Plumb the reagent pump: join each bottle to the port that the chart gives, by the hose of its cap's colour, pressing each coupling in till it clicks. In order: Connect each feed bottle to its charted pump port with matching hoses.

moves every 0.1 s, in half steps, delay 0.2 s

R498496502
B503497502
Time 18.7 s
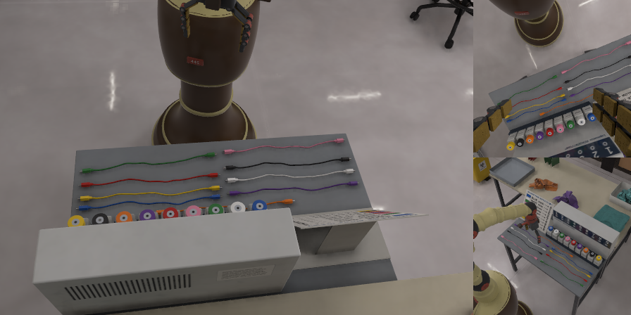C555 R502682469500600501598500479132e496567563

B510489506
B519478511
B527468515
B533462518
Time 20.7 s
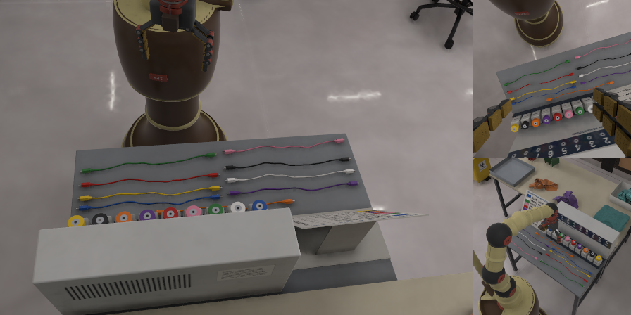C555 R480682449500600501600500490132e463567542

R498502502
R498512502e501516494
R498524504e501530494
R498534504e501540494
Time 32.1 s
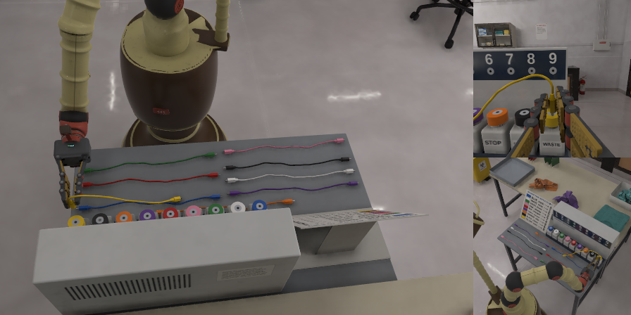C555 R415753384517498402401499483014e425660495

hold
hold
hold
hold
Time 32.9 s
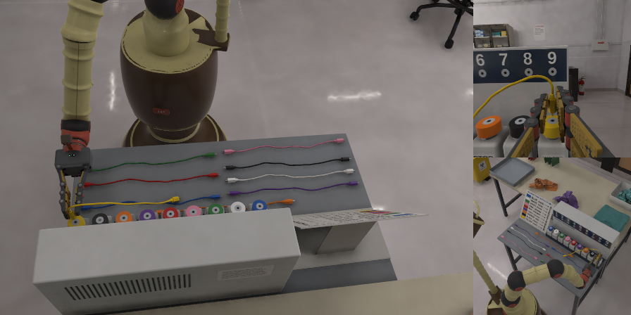C555 R416753383517498401401499483014e425661494

hold
R502504502502500500500
R502510500
R502510500
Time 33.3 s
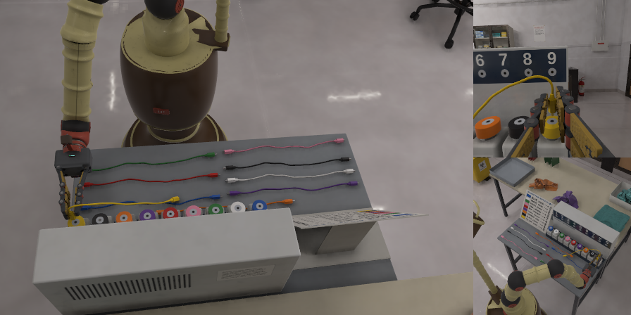C555 R416754382517499401401499483014e425661494

R502508502
R502506502
R502504502
R502506502
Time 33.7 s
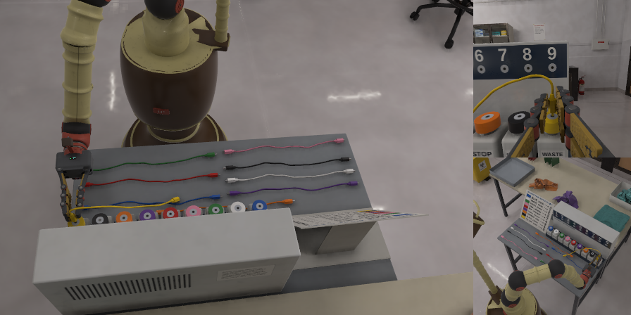C555 R416756382517499401401499483014e425663493

R502508504
R502506504502500500500
hold
hold
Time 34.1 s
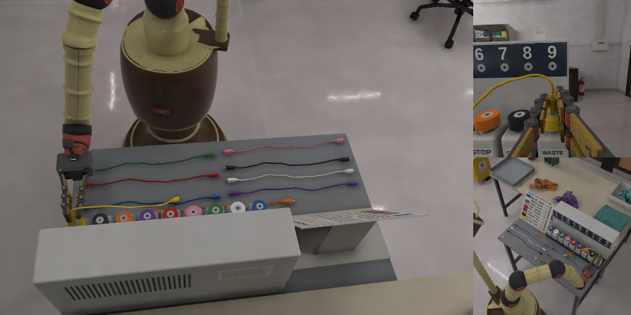C555 R416757382517498401401499483014e425664492

hold
R502510504
R502514504
R502516504
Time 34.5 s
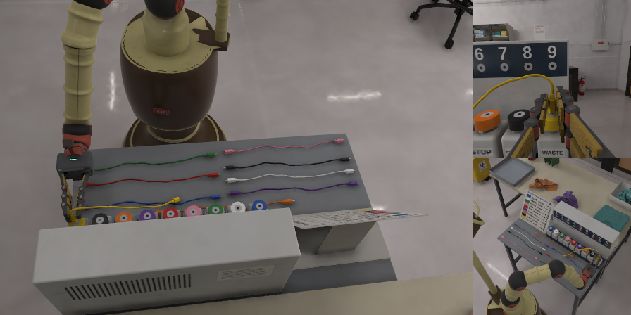C555 R416757382517498401401499483014e425664492

R502518504
R502520504
R501522506
R501516506
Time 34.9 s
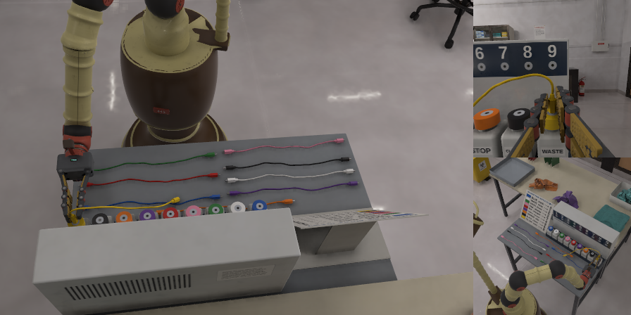C555 R416759382517497402401499483014e424666491

hold
hold
hold
hold
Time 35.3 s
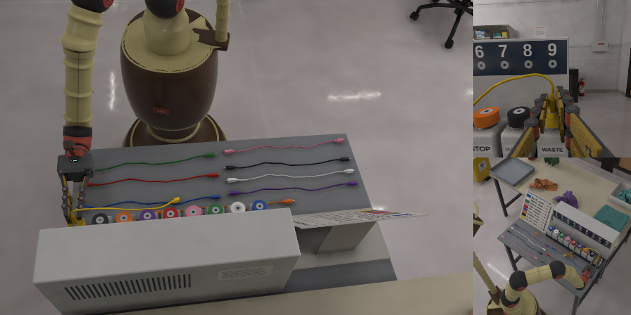C555 R416759382517497402401499483014e424666491

R502506504
R500500504504500500513
R500498504504500500500
hold
